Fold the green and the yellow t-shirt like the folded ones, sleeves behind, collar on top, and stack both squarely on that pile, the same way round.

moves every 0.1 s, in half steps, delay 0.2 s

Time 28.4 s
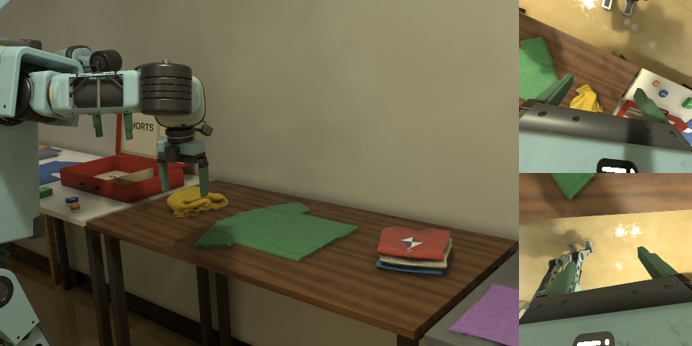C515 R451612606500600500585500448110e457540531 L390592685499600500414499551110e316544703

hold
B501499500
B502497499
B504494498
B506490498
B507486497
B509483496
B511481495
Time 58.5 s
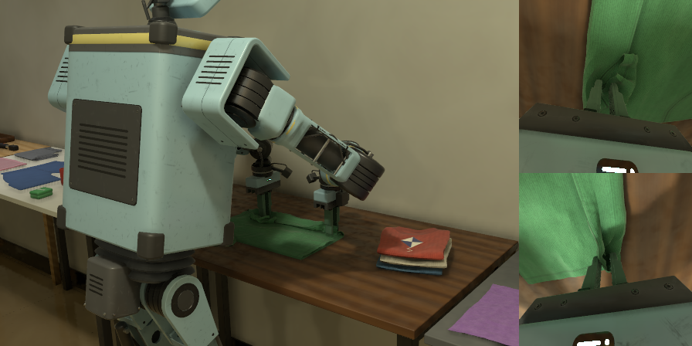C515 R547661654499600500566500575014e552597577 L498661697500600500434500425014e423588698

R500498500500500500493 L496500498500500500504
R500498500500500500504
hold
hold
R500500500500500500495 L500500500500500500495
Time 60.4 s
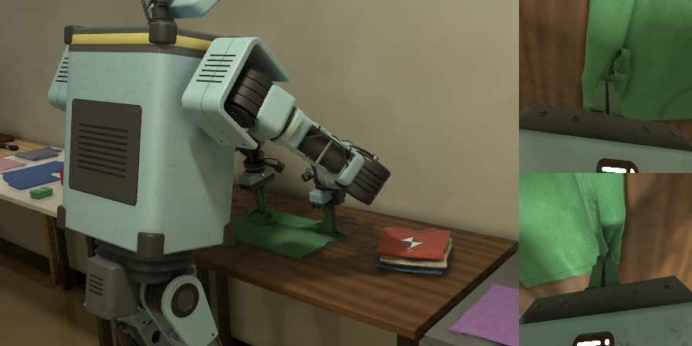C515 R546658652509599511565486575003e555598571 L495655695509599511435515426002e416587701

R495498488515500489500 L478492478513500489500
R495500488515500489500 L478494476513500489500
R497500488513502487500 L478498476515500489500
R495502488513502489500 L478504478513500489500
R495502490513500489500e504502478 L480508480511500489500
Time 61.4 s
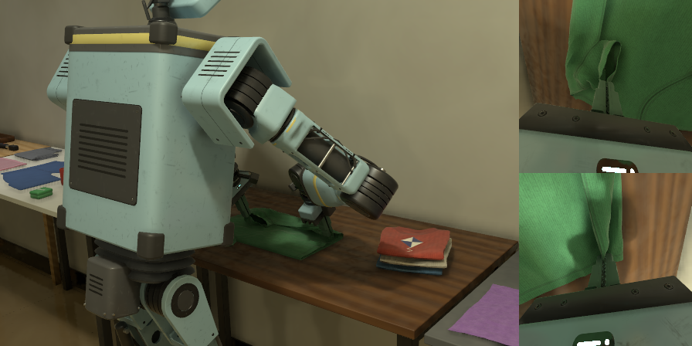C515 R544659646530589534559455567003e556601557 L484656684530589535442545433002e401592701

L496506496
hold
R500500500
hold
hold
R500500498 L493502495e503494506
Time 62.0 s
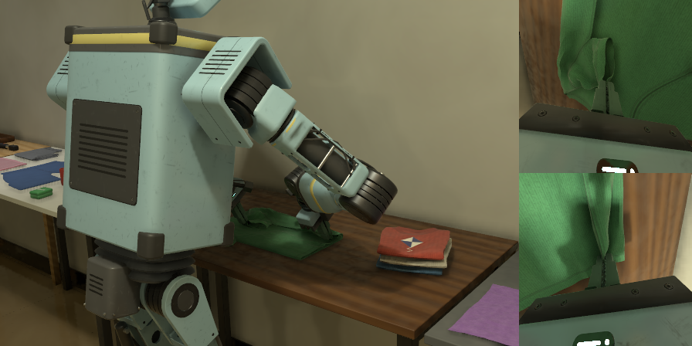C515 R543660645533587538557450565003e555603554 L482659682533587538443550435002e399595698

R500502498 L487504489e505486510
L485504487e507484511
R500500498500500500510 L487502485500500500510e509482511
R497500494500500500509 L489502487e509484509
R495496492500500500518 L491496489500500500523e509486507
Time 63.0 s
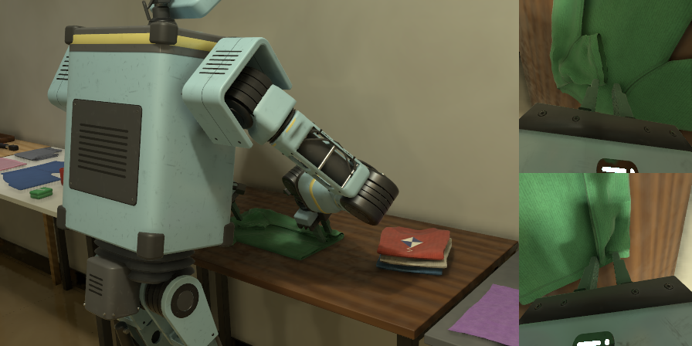C515 R541659642532587537558452566026e555603553 L476659676532587537443549434025e401590702

R471472471483500514503 L476466462479488514503
R469468467483498514500 L478460458479488512500
R469472467483498514500 L478462458479490512500
R469478469483500514500 L478470460481490512500
R471484471483502514500 L480480464481488512500
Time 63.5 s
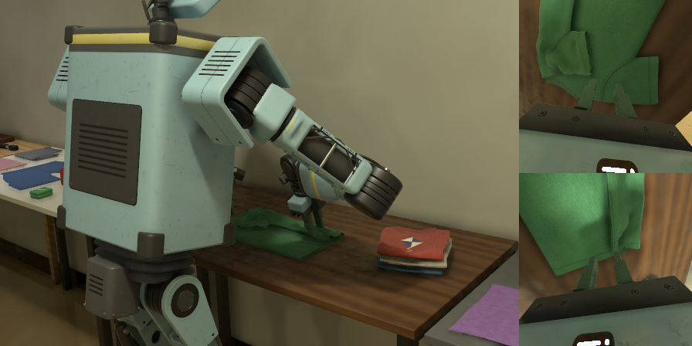C515 R534651634521595524562468572029e557600553 L470650666519596523446529421032e402587704

R475494474487500511500 L485492465483486510500
R478500476489500509500 L487502469489484509503
R478504476489500509500 L487508471491484507500
R478506478489500509500 L488510475491484507500
R480508480489500509500 L490514477491484507500
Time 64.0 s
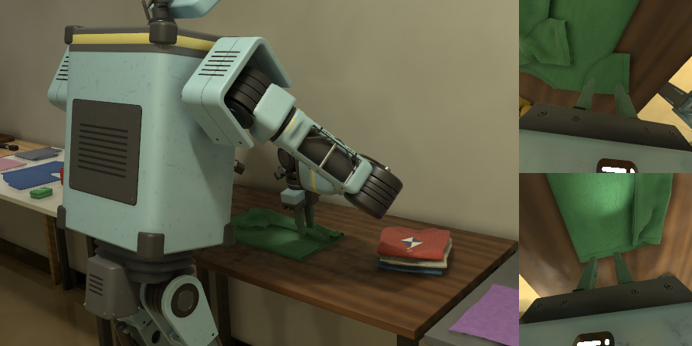C515 R526649627510599512565485574029e557600553 L466647657508599510455513412035e404588703

R480512482489500509500 L490520475491482507500
R482518482489500509500 L492526477490482505500
R484522483491500509500 L494530480490484505500
R491514489495500507500 L497520488494490505500
hold
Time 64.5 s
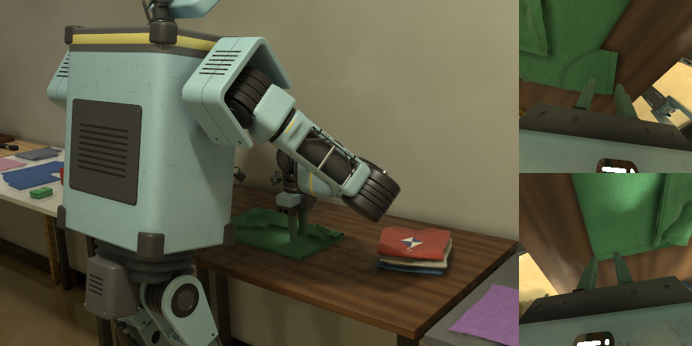C515 R521652622501600501566498575029e556602553 L463652650501600502470502405035e404593700

R500500500
hold
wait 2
R502516500 L494516505500494500496
R504532500500500500497 L489532507500488500493
R504536500 L487536507500486500500
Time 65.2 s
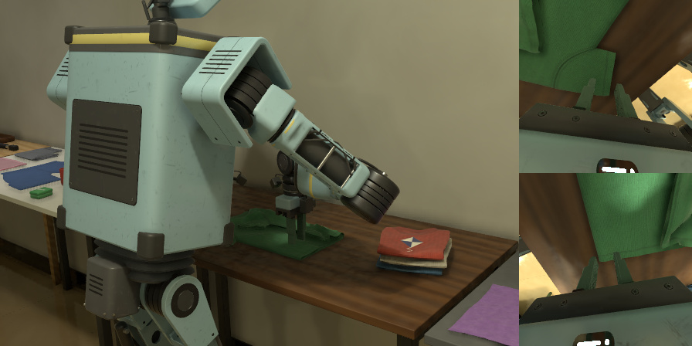C515 R520654621499600500566500575029e555602553 L463654649500600500472500404035e404595698

R502532498 L492532505500488498500
R500526498 L496528502500492498500
R500522500 L498522500
R500516502 L500518500
R500512500 L500514500
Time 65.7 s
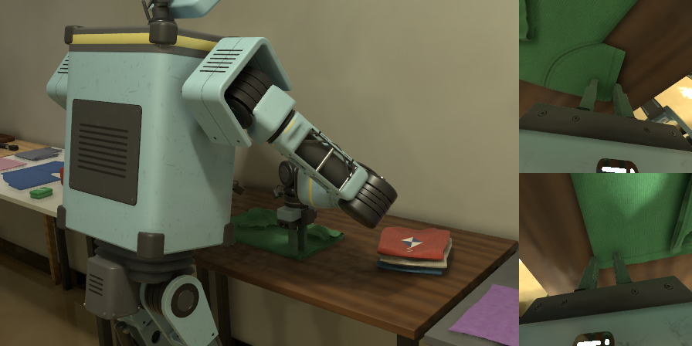C515 R521662620499600500566501575026e554604551 L460662651500600500482500402028e400598697

R500508500 L500508500
hold
hold
R502508502500500500490 L500508504500500500490
R504506504500500500490 L501508506500500500490
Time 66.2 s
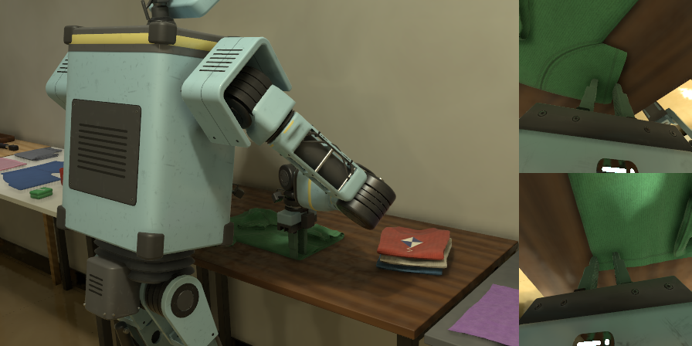C515 R521664621500600500566500575026e553605551 L460664651500600500482500402028e399598696

R504506504498500500490 L501508508500500500490
R504506504 L501508508500500502490
R504506504498500500497 L501508510
R504506504500500500495 L501508510500500500495
R504506504 L501508510
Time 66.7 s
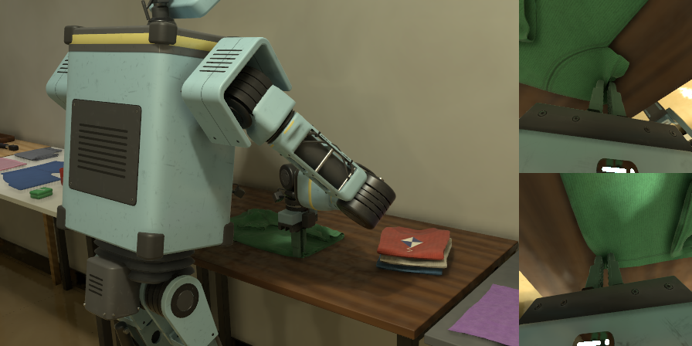C515 R522664622500600500566500575005e553605552 L461664651500600500482500402009e399598697

R504506504 L501506508
R504506504 L501506508
R504506504
hold
hold
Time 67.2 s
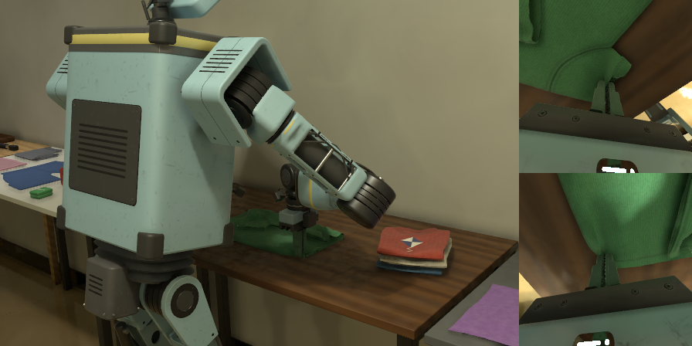C515 R522664622500600500566500575003e553604552 L461664653500600499482499402004e399598697

hold
R502498502498500502500 L503488508500504502500
R502490504496500504500 L507468511500510502500e511478515
R505486506494500505500 L511458511498512502500e514472519
R504484504494500505500 L511458511498512502500
R502486504494500505500 L511462513496512502500
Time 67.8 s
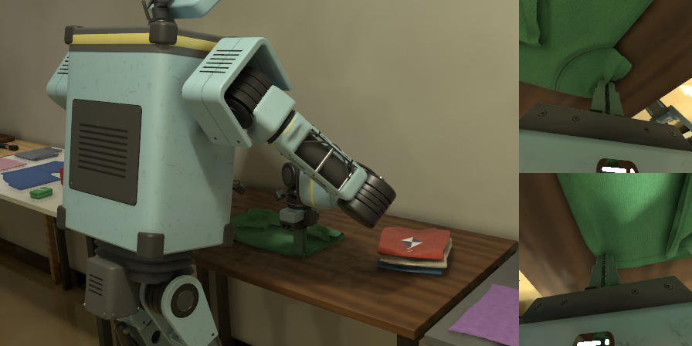C515 R522663623498600499566502575003e554604553 L462661654500600500479500402004e400596698

R505486506494500503500 L516464517496514502500
R507488507494500505500 L518470520494520503500
R507490507493500507500 L522472524492524503500
R507492507491500507500 L525470530492526503500
R509492511491500507500 L527472532492526505490
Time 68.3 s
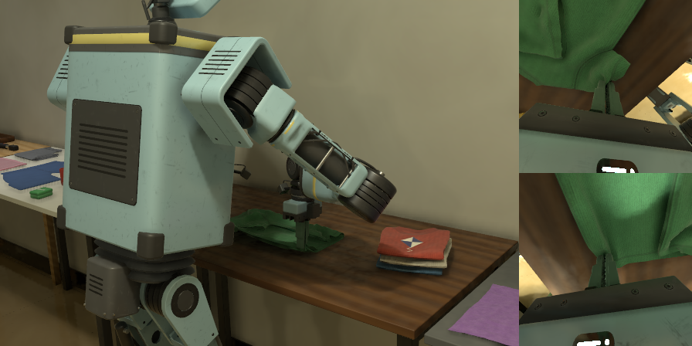C515 R524659624494600494566508575003e555603556 L465651658497600496465495406004e403589702

R509492511491500509500 L531476533492526505500
R509492511491500509500 L532478535492526503500
R509494511491500507500 L532484537492526503500
R509498511491500507500 L530492535490526503500
R509502509491500507500 L529500533490526503500
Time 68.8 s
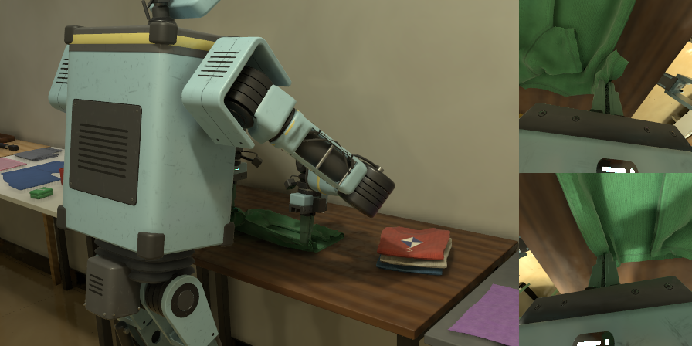C515 R526656627487598485564520574003e555601561 L473643667492599490444487418003e408582705

R509502511491500509500 L529506531490526503500
R509502509491500509500 L529512531488526503500
R509504509489500509500 L527518534488524501500
R509506509489500509500 L527522532488524501500
R507506509491500509500 L527524530488524501500
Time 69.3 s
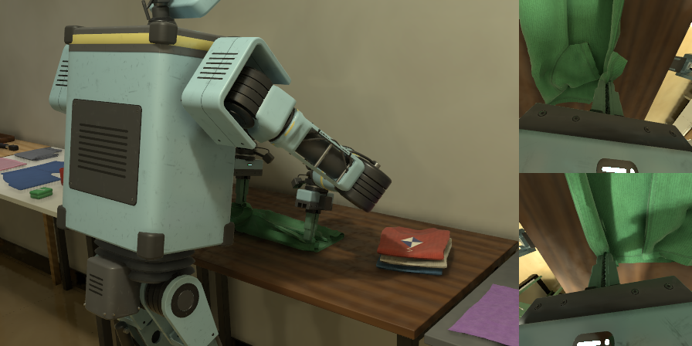C515 R529656630479595477563531572003e554600567 L481644676485597482427477436003e416580705

R507506507491500509500 L525526526488526501500
R507506507489500509500 L520526524488524503500
R507508507491500507500 L518526520488520503500
R507508507492500505500 L516526519490516501500
R505508506492500505500 L514528517490514501500
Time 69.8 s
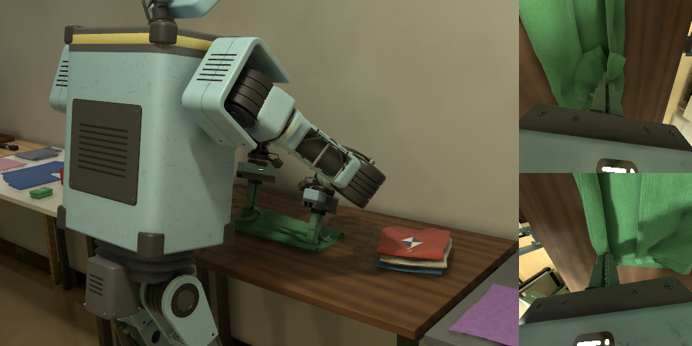C515 R531658632471590468559543568003e552600574 L488650684478594475415469457003e425581701

R504508504494500505500 L511528513492512501500
R502506502496500504500 L507518507494508501500
hold
hold
R500500500
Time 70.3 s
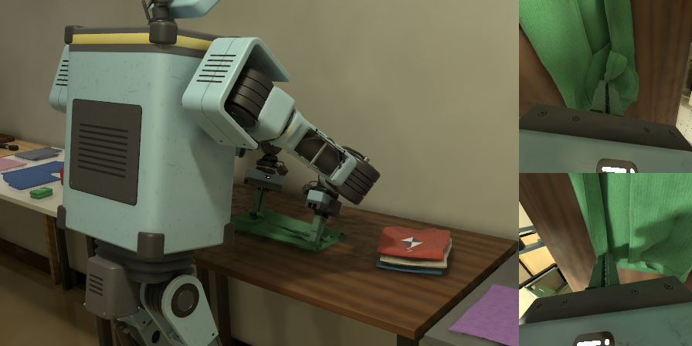C515 R532660633467587462557550565003e550599578 L491657688474591469411464470003e433584697

L500502500
R500502502 L505504506
R502504502498500502500 L509504511502502498500
R504506502 L511504515502504498500
R504504504496500502500 L510504515502504498500
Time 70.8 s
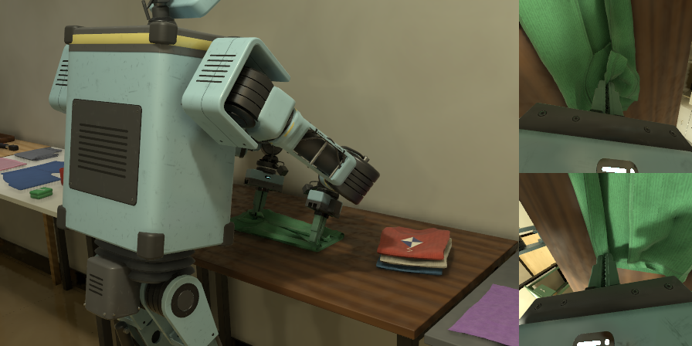C515 R532660634467586462557550565003e550599579 L491657688474591469411464470003e433584696

R505502506 L510504515502502496500
R505500506498500502510 L510502515502502496510
R509500507 L510502515504502498500
R513500511500500500515 L511500515504502498520
R513500515 L511500515504500498500
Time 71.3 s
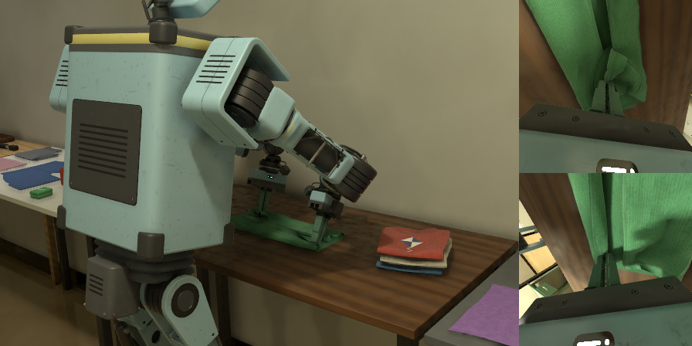C515 R533661635465585460556553564011e549599581 L494658692476593471410467472008e436583695

R513498515500500498500 L513498515504500496500
R513494513507502491500 L513492513507502491500
R515486511515506485500 L515482511511506489500
R515476507518508480500 L517470508513508487500
R516470502518506480500e531488463 L520462504513508487500
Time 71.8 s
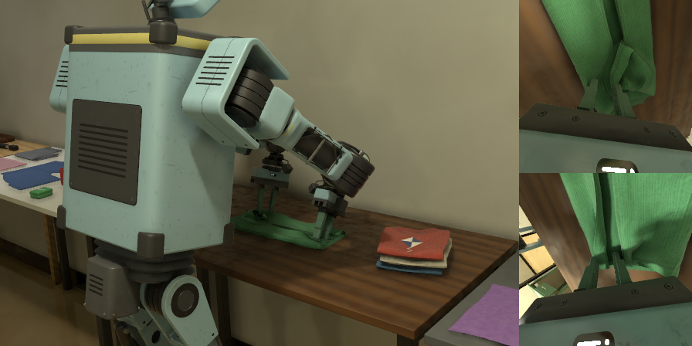C515 R537660638467586462557550564026e549597584 L498657696479595476408473472028e437582695

R516466500518506482500 L518456502513506487500
R514464497516508482500 L518456496513508487500
R511464491515512485500 L517458490513512487500
R513466485513516487500 L518460482511516489500
R514464477511518487500 L520462478509516491500
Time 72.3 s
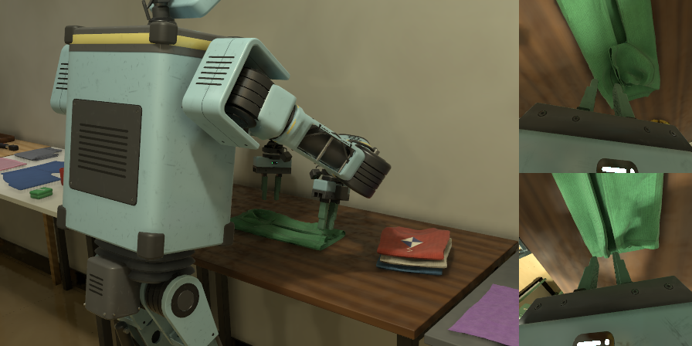C515 R541652639481596479569528567026e556595574 L503647697490599489404488476028e433576700

R515462472511518487500 L522462474511516491500
R515462464511516489500 L523462468511518491500
R516460458511516489500 L527458463511518491500
R517458452511516487500 L528458457511516491500
R515460452511516487500 L528462455509516491500
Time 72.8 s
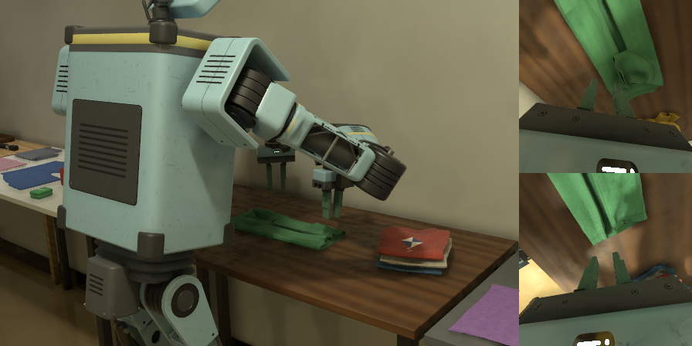C515 R545642632492599493581511557026e562592561 L508636691499600500400499491028e434571702

R507476471505510493500 L515476470505510493500
R503492490
R500500500
R500500502
L502500500
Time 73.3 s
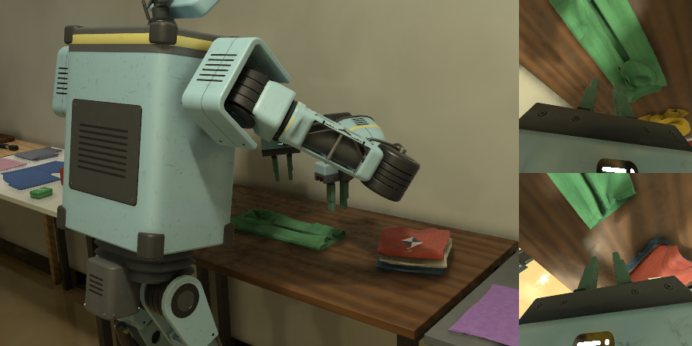C515 R548634623500600500588500548026e565589549 L513629682506600507400506502028e437568701

hold
R496496500502508500500 L509496491500506500500
R488488503506522497500 L526490477500516502500
R482484504510532495500 L537484468500522502500
R480484504512536495500 L539484466500522502500
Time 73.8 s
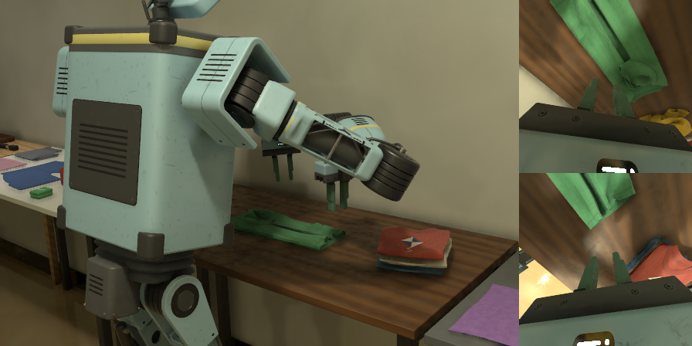C515 R547633623500600500589500546026e565589549 L514628682506600507400506504028e438568700

R480484504512536497503 L537486466498522502500
R480484506510534497500 L535486468500524502500
R481486508510534497500 L536486472500524502503
R481488508510534495500e497504508 L534490473500522504500
R483490508510536495500e499500510 L532494473500522502500
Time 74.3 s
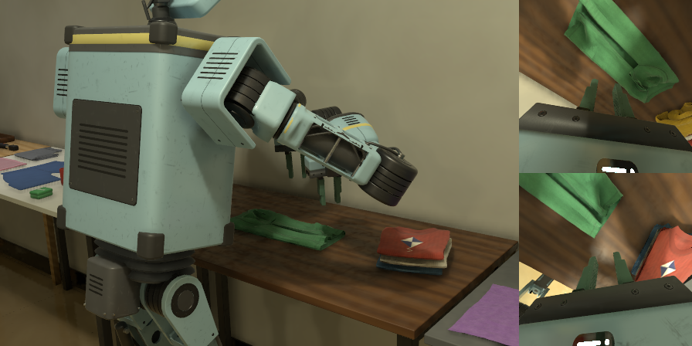C515 R542629625505599509598493516029e563592549 L524624673505600505403504524028e449565694

R485490510512536495500e499500514 L530496475500522502500
R483494512512534497500e497504512 L528498479500522502500
R485494513514534501500e493512511 L526498479500520500500
R485494513514534501500e489516507 L526498479500518500500
R485498511514534501500 L524502480500516500500
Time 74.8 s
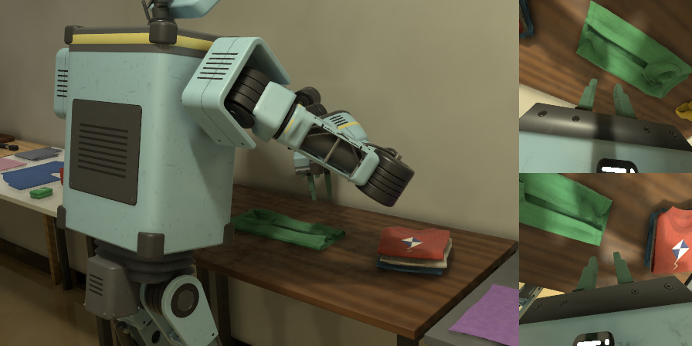C515 R537626627514598516598489482029e562593552 L533623666503600504410501544031e458563686

R485496513516536500500 L524498482502516500500
R485500513516536502500 L521502484502516502500
R485498513516534502503 L521500484500518500500
R485496513514534501500 L521498484500518500500
R487498509512528501500 L515500489500514500500
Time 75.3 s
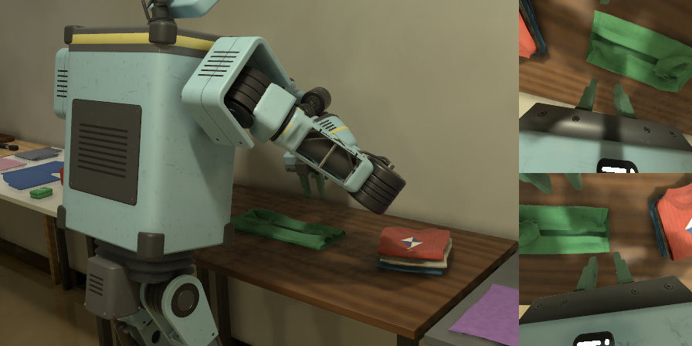C515 R533625631520595525586495450029e558598554 L539623661503600504419500558031e464562679

R492500505
hold
hold
hold
hold
